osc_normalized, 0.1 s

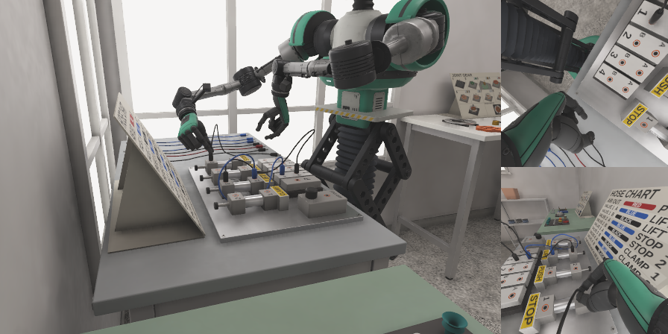R 494 -132 86, -40 45 -80, 69 72 6, 0, tips 16 38 125, 16 52 126, 6 44 71, -10 41 62, -21 40 56. L 289 -132 117, 53 -47 -71, 66 -29 69, 15, tips 15 -26 124, 15 -67 125, 7 -43 74, -10 -40 66, -21 -39 59. Base. Camera 926 805 365, -50 -81 -31, -85 53 0

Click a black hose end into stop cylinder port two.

[0.000, 0.000, 0.000, 0.000, 0.000, 0.000, 1.00, 0.000, 0.000, 0.000, 0.000, 0.000, 0.000, 0.000, 0.000, 0.000, 0.000, 0.000, 0.000, 0.000, 0.000, 0.000, 0.000, 0.000, 0.000, 0.000, 0.000, 0.000, 0.69, 0.000, 0.000, 0.000, 0.000, 0.000, 0.000, 0.000, 0.000, 0.000, 0.000, 0.000, 0.000, 0.000, 0.000, 0.000, 0.000, 0.000, 0.000]
